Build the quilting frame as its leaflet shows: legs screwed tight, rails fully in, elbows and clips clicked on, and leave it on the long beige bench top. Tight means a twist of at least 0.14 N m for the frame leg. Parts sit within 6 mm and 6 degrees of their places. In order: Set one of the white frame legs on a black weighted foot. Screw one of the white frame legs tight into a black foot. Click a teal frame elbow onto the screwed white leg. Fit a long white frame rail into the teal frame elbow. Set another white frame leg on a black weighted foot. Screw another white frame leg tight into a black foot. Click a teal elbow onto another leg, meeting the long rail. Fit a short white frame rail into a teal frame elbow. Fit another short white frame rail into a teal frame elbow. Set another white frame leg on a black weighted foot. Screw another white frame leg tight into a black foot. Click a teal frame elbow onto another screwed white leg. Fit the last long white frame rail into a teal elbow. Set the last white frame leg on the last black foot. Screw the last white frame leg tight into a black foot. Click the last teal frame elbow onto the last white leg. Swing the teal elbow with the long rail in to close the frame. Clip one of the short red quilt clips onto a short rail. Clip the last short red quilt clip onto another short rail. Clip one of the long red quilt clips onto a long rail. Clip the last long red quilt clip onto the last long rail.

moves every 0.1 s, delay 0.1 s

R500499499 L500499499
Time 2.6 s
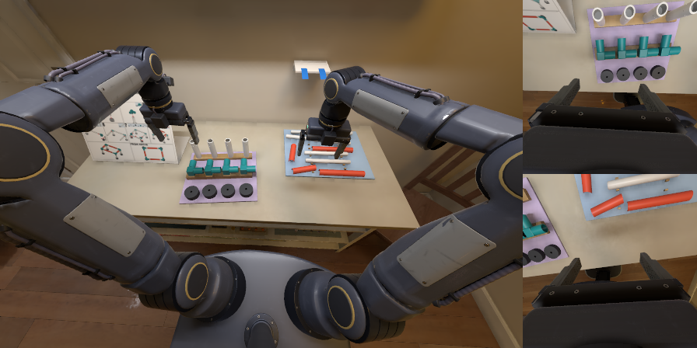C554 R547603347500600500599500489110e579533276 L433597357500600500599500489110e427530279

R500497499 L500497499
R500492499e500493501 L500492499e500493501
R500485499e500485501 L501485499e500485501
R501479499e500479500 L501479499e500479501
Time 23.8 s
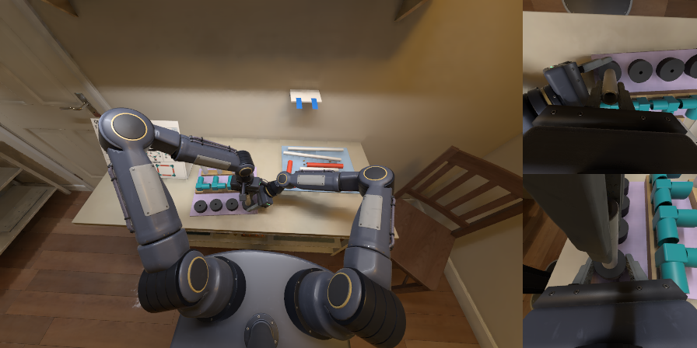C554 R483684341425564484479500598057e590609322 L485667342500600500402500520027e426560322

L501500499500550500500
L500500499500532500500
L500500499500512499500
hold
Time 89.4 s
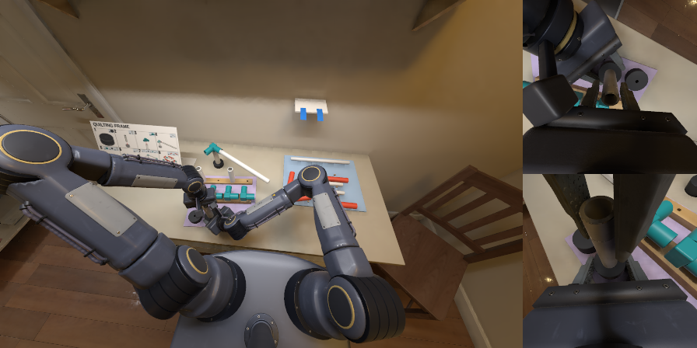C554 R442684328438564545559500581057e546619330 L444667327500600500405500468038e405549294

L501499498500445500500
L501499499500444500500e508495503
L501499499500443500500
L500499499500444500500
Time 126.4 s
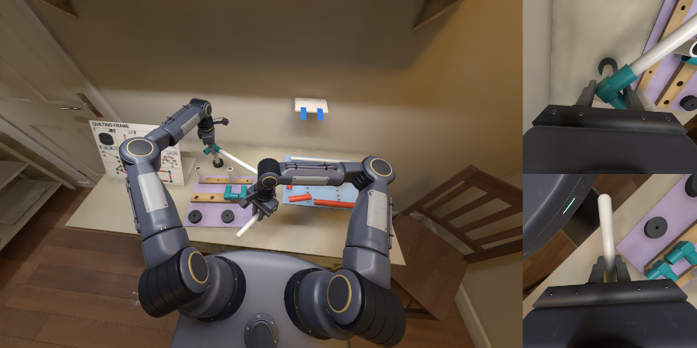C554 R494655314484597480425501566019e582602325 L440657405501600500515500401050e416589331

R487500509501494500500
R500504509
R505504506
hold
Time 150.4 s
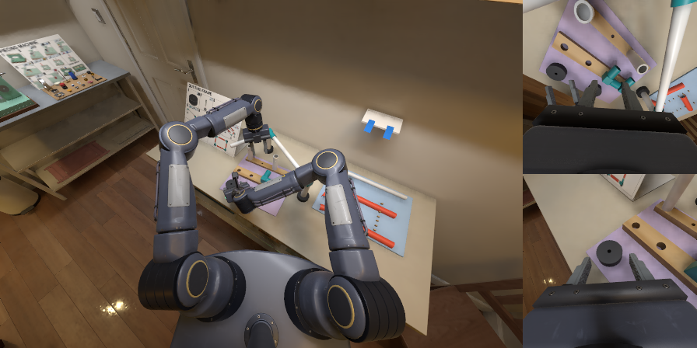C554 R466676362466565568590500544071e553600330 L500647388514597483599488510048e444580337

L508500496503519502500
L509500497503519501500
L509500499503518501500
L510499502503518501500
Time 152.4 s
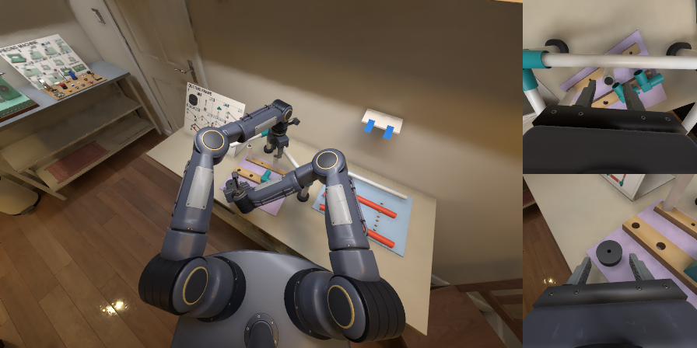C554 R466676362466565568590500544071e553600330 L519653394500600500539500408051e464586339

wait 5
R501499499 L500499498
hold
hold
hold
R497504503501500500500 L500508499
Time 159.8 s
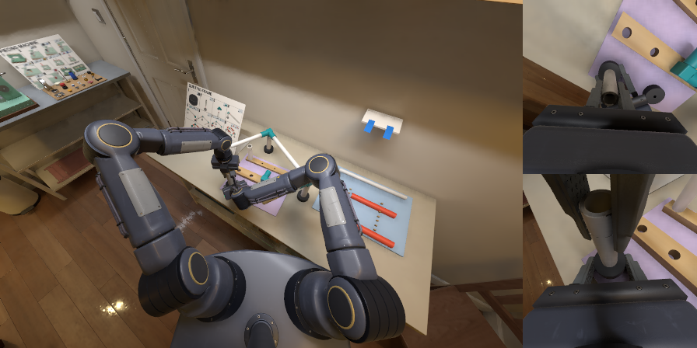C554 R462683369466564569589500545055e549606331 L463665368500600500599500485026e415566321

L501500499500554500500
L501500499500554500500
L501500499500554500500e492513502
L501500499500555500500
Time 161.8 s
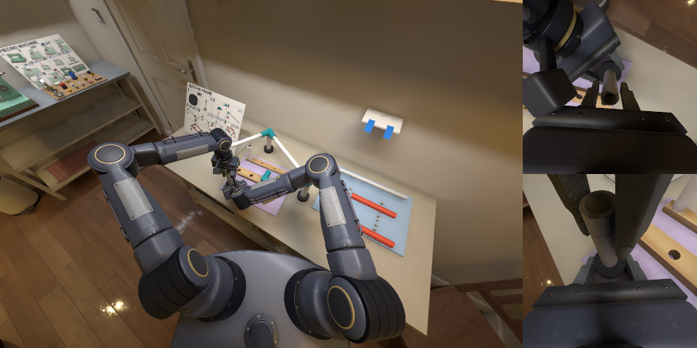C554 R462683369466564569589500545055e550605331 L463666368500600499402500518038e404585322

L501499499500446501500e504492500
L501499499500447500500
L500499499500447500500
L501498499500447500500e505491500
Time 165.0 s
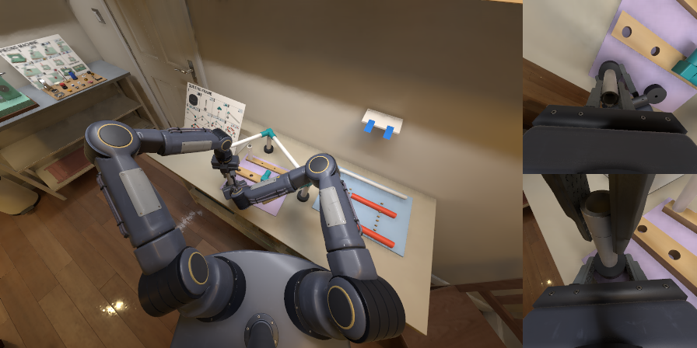C554 R462683369466564569589500545055e550605331 L463665368500600499598500482026e415567321

L502500499500554500500e491513502
L502500499500553500500
L502499499500554499500
L501500499500553499500e492513502
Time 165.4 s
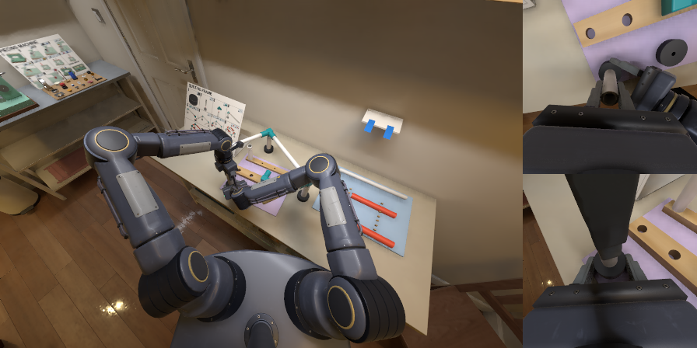C554 R462683369465564569589500545055e550605331 L463665368499600499556500417026e411571321

L502500499500553500500
L502499499500553500500e494512502
L502499499500553500500
L501500499500554500500e494513502
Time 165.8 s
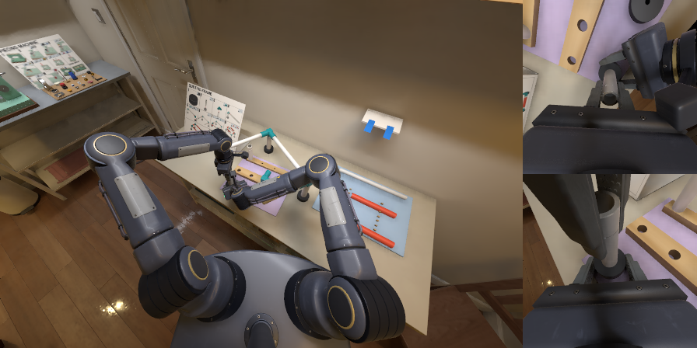C554 R462683369465563569589500545055e550606331 L463665368500600500480500402026e408576322

L501499499500553500500
L501499499500553500500
L501499499500554500500e496512502
L501499499500554500500
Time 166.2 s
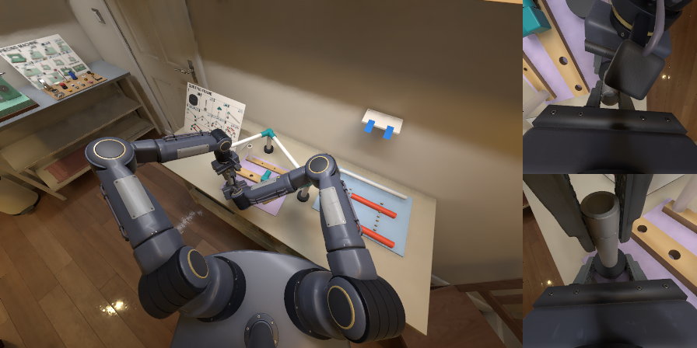C554 R462683369465564569589500545055e550606331 L463666368500600500416500445026e406580322

L501499499500553500514
L501499499500554500512e497512502
L501499499500549500500
L501499499500532500500
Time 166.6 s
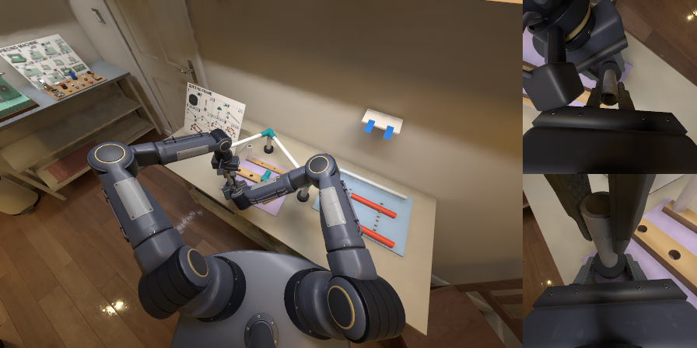C554 R462683369466564569589500545055e550606331 L463666368500600499402500520026e404585322

L501499499500512500500
L501500499500502500500
hold
hold
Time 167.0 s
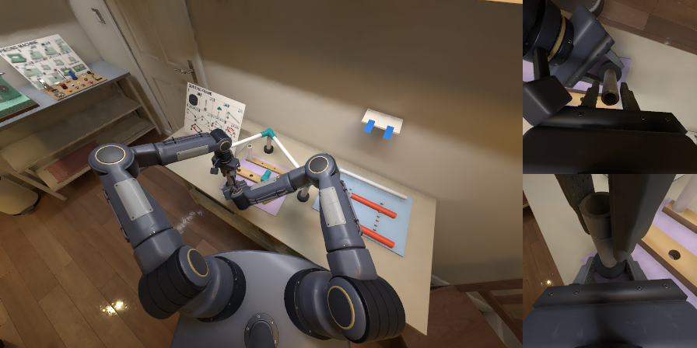C554 R462683369466564569589500545055e549606331 L463666368500600499408500539038e403586322

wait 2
L501499499500478500500
L501499499500456500500e504495501
L501498499500447501500
L500499499500446501500e505493501
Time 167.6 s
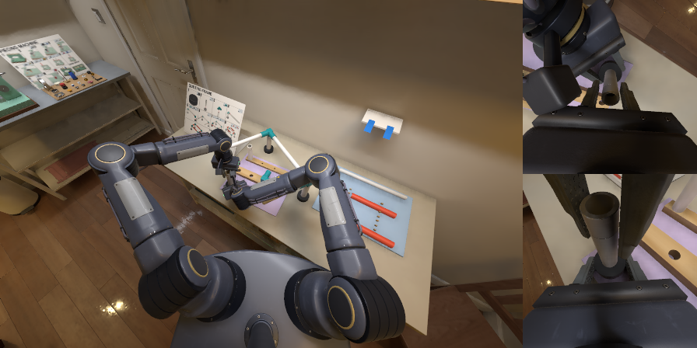C554 R462683369466564569589500545055e549605331 L463666368500600499400500508038e404584322

L500499499500446500500
L500499499500447500500e504493500
L501499499500447501500
L501499499500447501500e506492501
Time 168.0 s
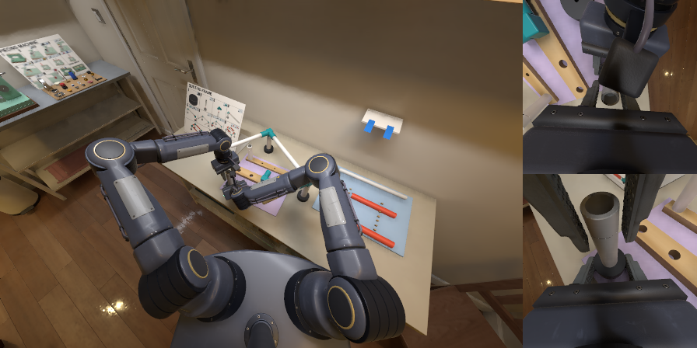C554 R462683369466564569589500545055e549605331 L463666368500600499425500434038e406580322

L501499499501447500500
L501499499500447500500
L500499499500447501500e507492501
L501499499500447501500
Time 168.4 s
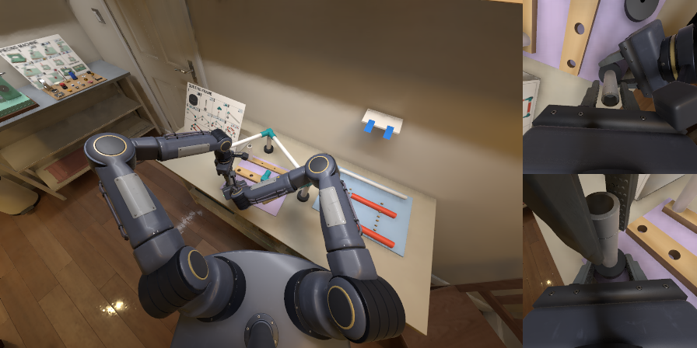C554 R462683369466564569589500545055e549605331 L463666368500600499494499400038e408576322

L501499498500446500500
L501499499500447500500e507491500
L500499499500447500500
L500499499500447500500
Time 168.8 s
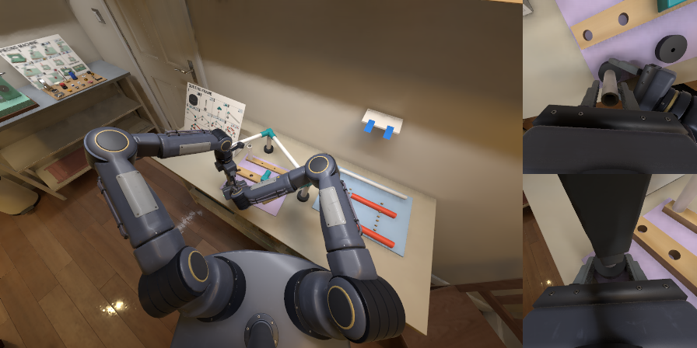C554 R462683369466564569589500545055e549605331 L463666368500600499567500425038e411572321

L501499499500447501500e508491500
L501499499500447501500
L501499499500447500500
L501499499501447500500e509491499
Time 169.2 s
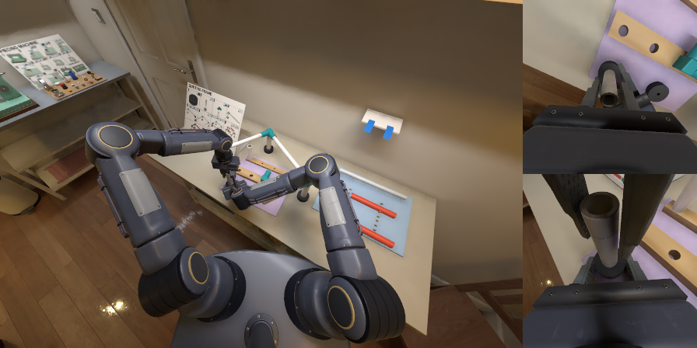C554 R462683369466564569589500545055e549606331 L463666368500600499600500495038e415567321

L501499499500447500500
L500499499500447500480
L500499499500446501500e511491500
L501499499500451501500
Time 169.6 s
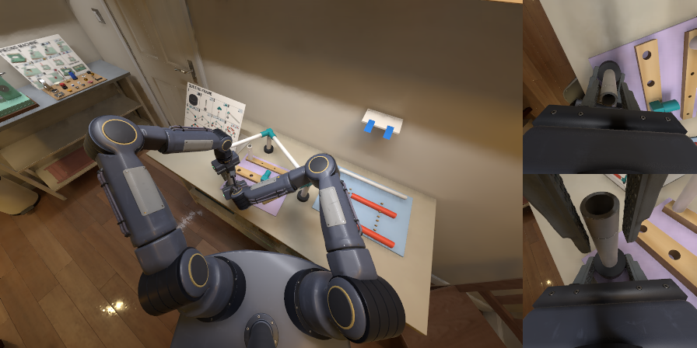C554 R462683369466564569589500545055e549605331 L463666368500600499573500568038e419563321

L501499499500469500500
L500499499501492500500
L501499499501520500500
L501499500500542500500e490510502
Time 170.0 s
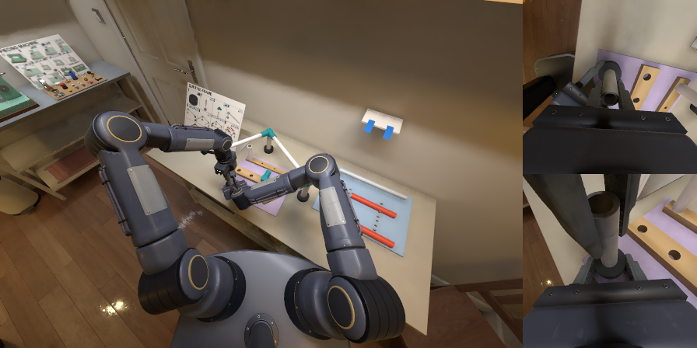C554 R462683369466564569589500545055e549606331 L463666368500600499536501593027e422560320

L501499500500551500500
L501499500500554499500
L501499500500554499500e488513502
L501499500500555500500
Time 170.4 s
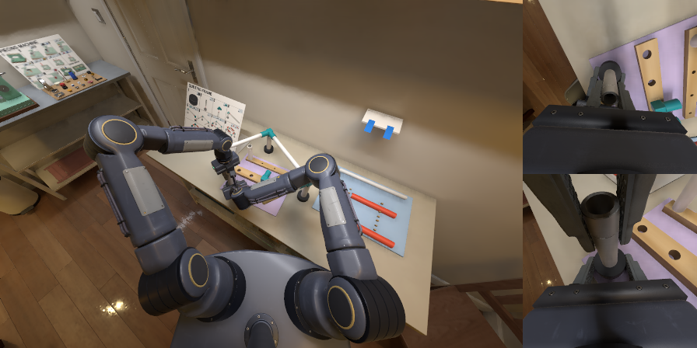C554 R462683369466564569589500545055e550605331 L463666368500600499587501550027e418564321

L501499500500554500500
L501499500500554499500e490514502
L501499500500553499500
L502500500500554500500
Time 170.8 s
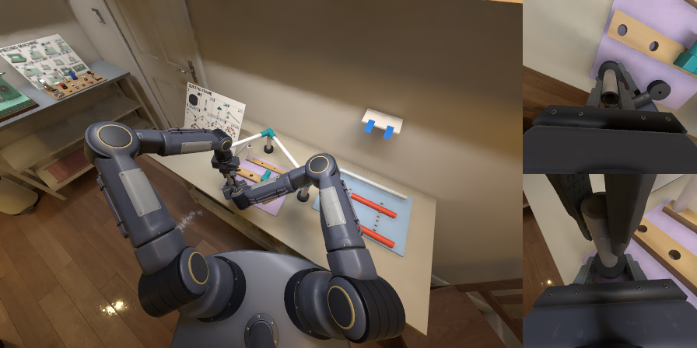C554 R462683369466564569589500545055e550605331 L463666368500600499596500472027e414568321

L502500500500554500500e492513503
L502500499500554499500
L501500499500554499500e490514501
L502500499500555499500
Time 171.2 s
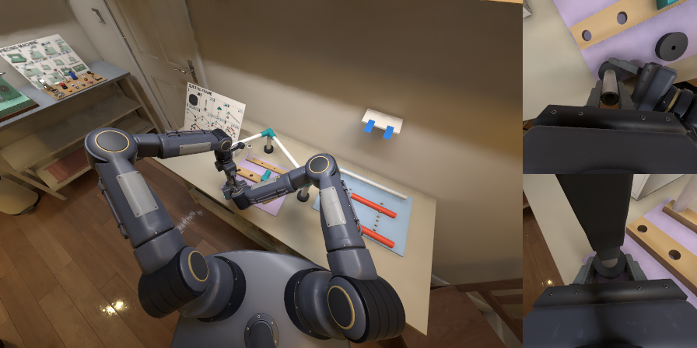C554 R462683369465564569589500545055e550606331 L463666368500600499548499413027e410573322

L502500499500553500500
L502500499500554500500e494513502
L502500499500553499500
L501500499500554499500
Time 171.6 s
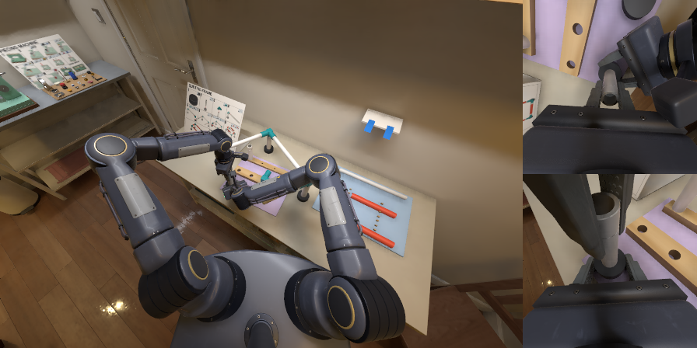C554 R462683369465563569589500545055e550606331 L463666368499600500471499404027e407578322

L502500499500553500500e496512502
L502499499500554500500
L501500499500554500500
L501500499500553500514e497511502
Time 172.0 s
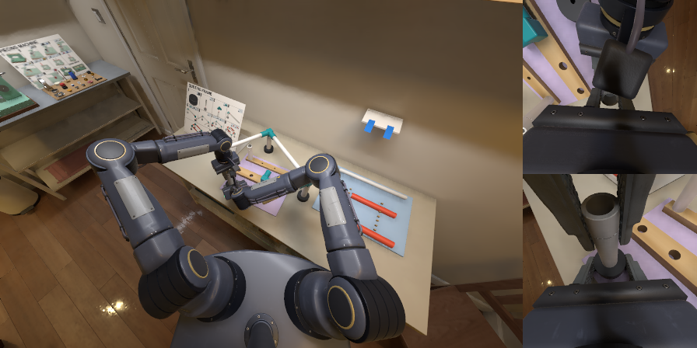C554 R462683369465564569589500545055e550605331 L463666368500600500411499454027e405582322

L501500499500553500512
L501500499500550500500e496511501
L501499499500531500500
L501499499
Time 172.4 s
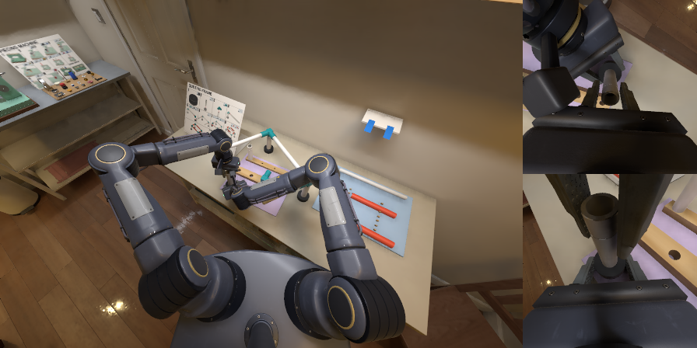C554 R462683369466564569589500545055e549605331 L463666368500600500404500529041e404586322

L501499499500502500500
hold
hold
hold
L500499499500477500500
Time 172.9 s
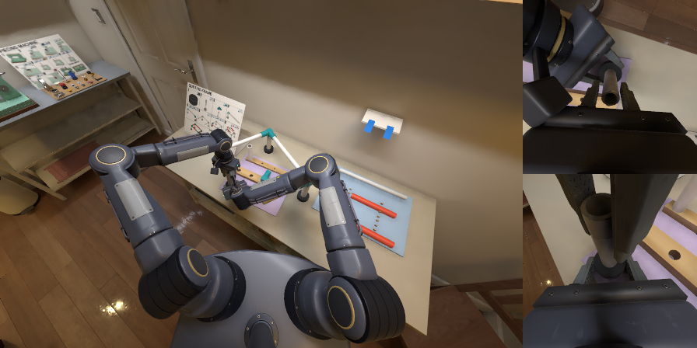C554 R462683369466564569589500545055e549605331 L463666368500600500408500539039e403586322

L500499499500455500500e503494500
L501499499500447500500
L501499499500447501500e504494501
L501499499500447501500
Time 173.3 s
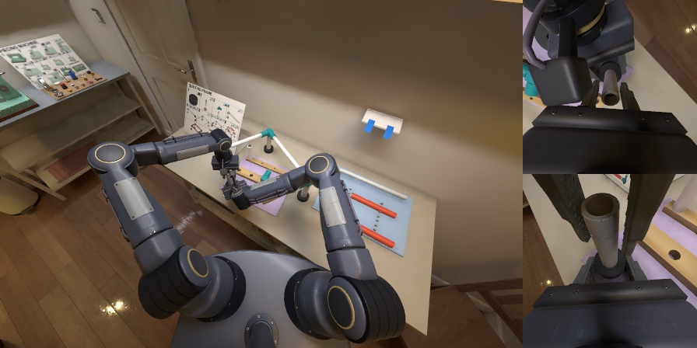C554 R462683369466564569589500545055e549605331 L463666368500600499401500488039e404584322

L501499499500446500500
L500499499501446500500e505491500
L501499499500447501500
L500499499500447501500
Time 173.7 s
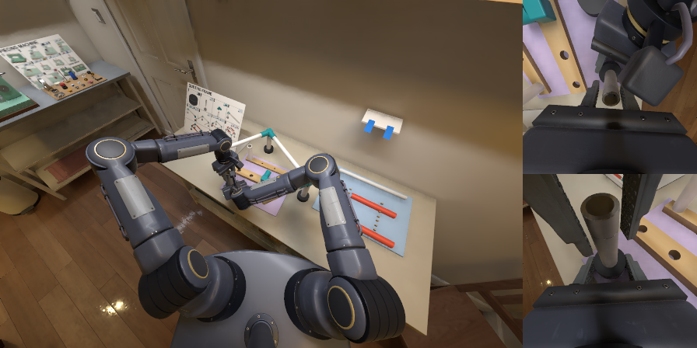C554 R462683369466564569589500545055e549606331 L463666368500600500439500421039e406580322

L501499499500447500500e506492500
L501499499500448500500
L501499499500446500500e506492500
L500499499500447501500
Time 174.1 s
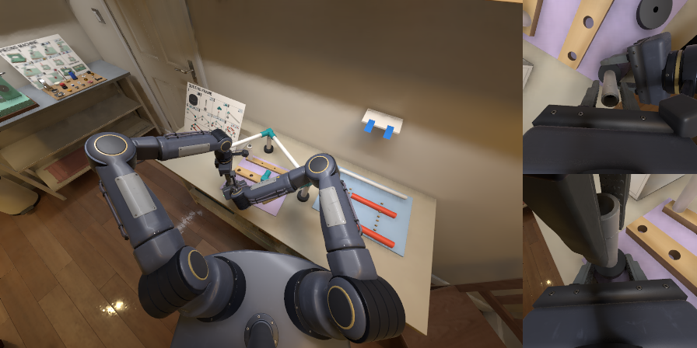C554 R462683369466564569589500545055e550605331 L463666368500600499513499401039e409575322

L500500499500447500500e506492500
L501499499501448500500
L501499499500446500500
L501499499500446501500e509491500
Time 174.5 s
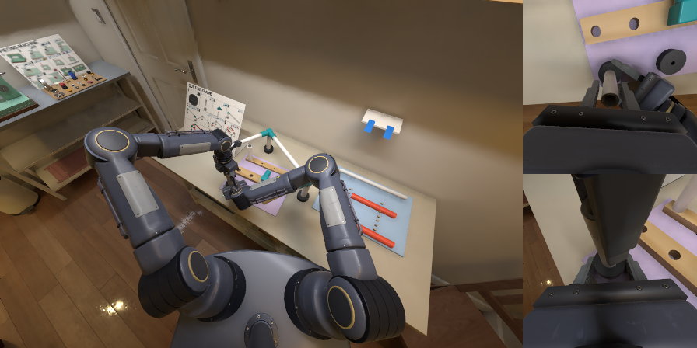C554 R462683369466564569589500545055e549605331 L463666368500600500580500439039e412571321

L501499499500446501500
L501499498500448500500
L500498500500447500500e508491500
L500499499500447500500
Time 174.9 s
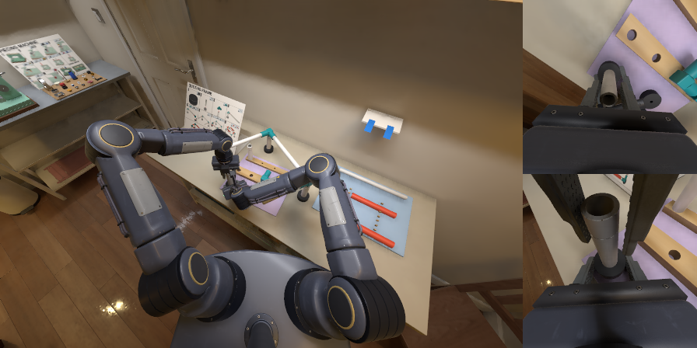C554 R462683369466564569589500545055e549605331 L463666368500600499599500515039e416566321

L500500499500446500480
L501499498500447500500e511492499
L501498499500450501500
L501499499500468501500
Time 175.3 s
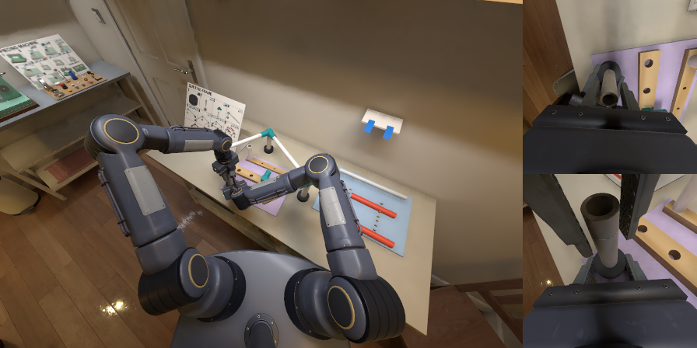C554 R462683369466564569589500545055e549605331 L463666368500600499559500581039e420562321

L501499500501493500500
L501499500501521500500e493506502
L501499500500543500500
L501499500500552499500
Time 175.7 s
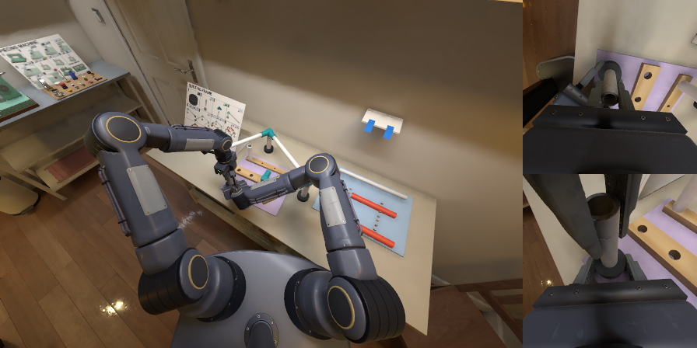C554 R462683369465564569589500545055e549605331 L463666368500600499546501589026e421561321

L501499500500554499500
L501499500501555499500e488513502
L501499500500554499500
L501499500500553499500
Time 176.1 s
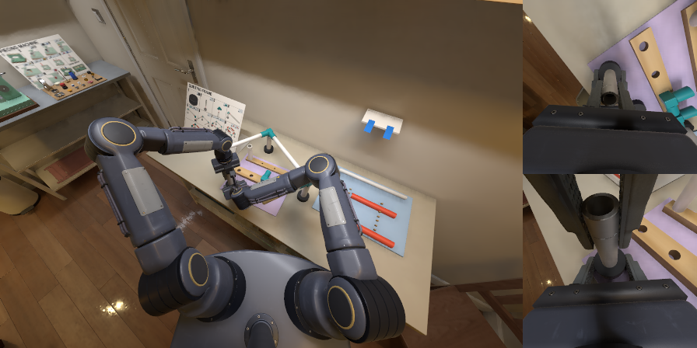C554 R462683369466564569589500545055e549606331 L463666368500600499595501531026e416566321

L502499500501555500500e491513502
L502499500501555499500
L502499500500555499500
L502499500500555499500e491514502
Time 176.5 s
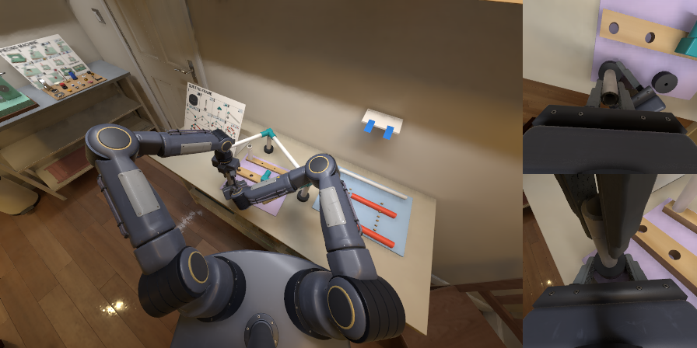C554 R462683369465564569589500545055e550605331 L463666368499600499589500455026e413570321

L502499500500554499500
L502499499500555499500
L502499499500555499500e492513501
L502499499500555499500
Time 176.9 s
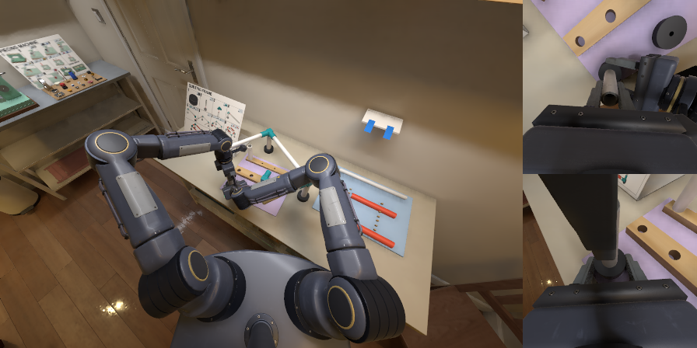C554 R462683369465564569589500545055e550605331 L463666368499600499530500405026e410574322

L502499499500554499500
L502499499500554499500e494514502
L502499499500555499500
L502499499500555499500
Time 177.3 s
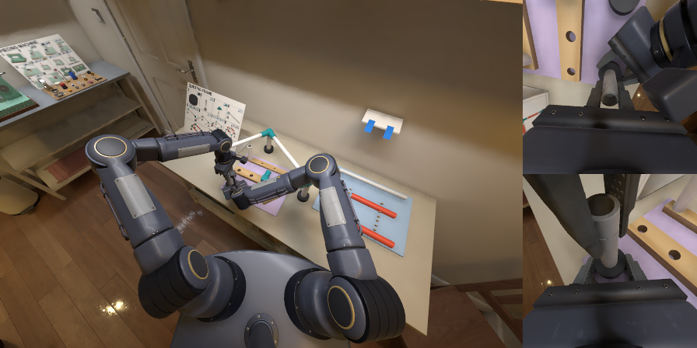C554 R462683369465564569589500545055e550606331 L463666368500600500454499411026e407579322

L502499499500554500500e496512502
L502499499500554500500
L501499499500555499515
L501499499500554499512e497510501
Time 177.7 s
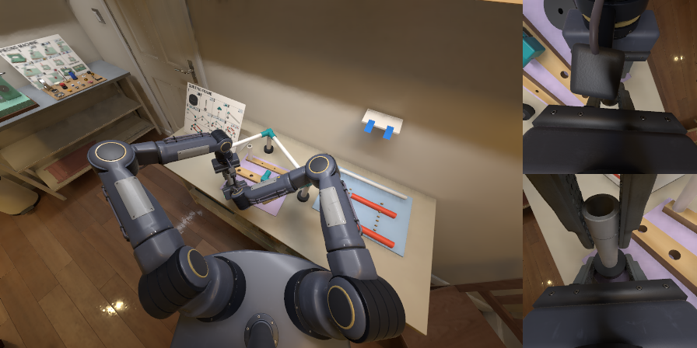C554 R462683369465564569589500545055e550606331 L463666368499600500404499472026e405583322

L501499499500550500500
L501499499500532500500
L501499499500508500500
L501500499500480500500e501501501
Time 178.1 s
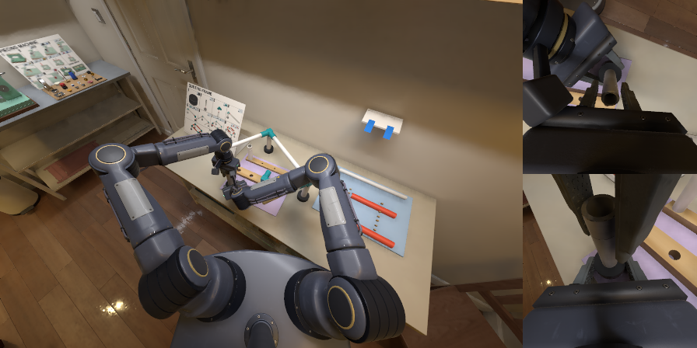C554 R462683369466564569589500545055e549605331 L463666368500600500407500537041e403586322

L501499499500458500500
L500499499500448500500e503494500
L500499499500447501500
L501500499500447501500e505493501
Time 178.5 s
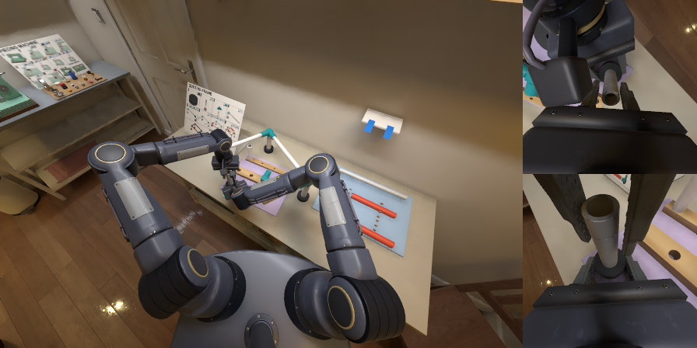C554 R462683369466564569589500545055e549605331 L463666368500600500401500488038e404584322

L501499499500447500500
L501499499500446500500e504492500
L501499499500446500500
L500499499500446501500e505492500
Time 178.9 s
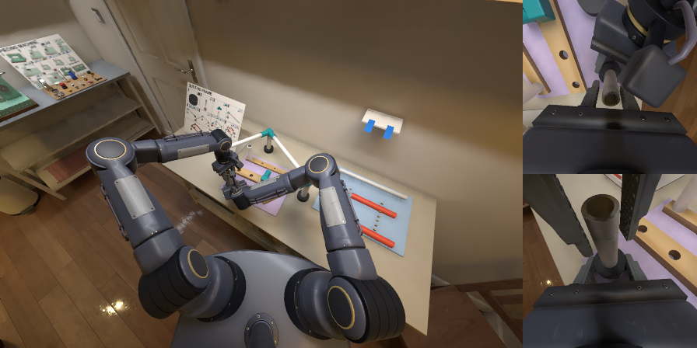C554 R462683369466564569589499545055e549605331 L463666368500600499439500421038e406580322

L500499499500446501500
L501499499500446500500
L501499499500445500500e506491500
L501499499500446501500
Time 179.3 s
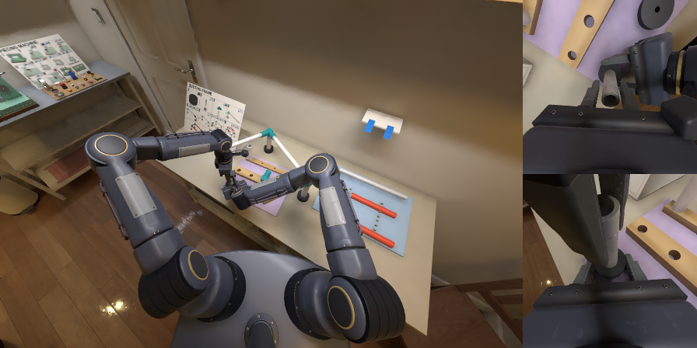C554 R462683369466564569589500545055e549605331 L463666368500600499515499401038e409576322

L501499499500447501500e507492501
L501498499500447500500
L500499499500446500500
L500499499500446501500e509491500
